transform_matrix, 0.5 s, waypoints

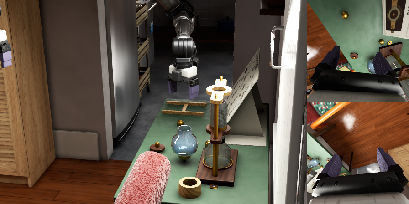R 537 12 379, 0 0 -100, 0 -100 0, 94. L 78 482 181, 0 0 -100, 26 97 -1, 89. Base. Camera 1733 1199 845, -83 -42 -36, -44 90 -3
right matrix: 1.000 -0.001 -0.001 0.537 -0.001 -1.000 -0.001 0.012 -0.001 0.001 -1.000 0.379; gripper: 0.094
left matrix: -0.965 0.262 -0.005 0.078 0.262 0.965 -0.004 0.482 0.003 -0.005 -1.000 0.181; gripper: 0.089
base: 0.000 0.000 0.000

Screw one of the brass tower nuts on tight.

right matrix: 1.000 -0.001 0.000 0.537 -0.001 -1.000 0.000 0.012 0.000 0.000 -1.000 0.379
left matrix: -0.963 0.270 -0.005 -0.001 0.270 0.963 -0.004 0.435 0.003 -0.005 -1.000 0.061
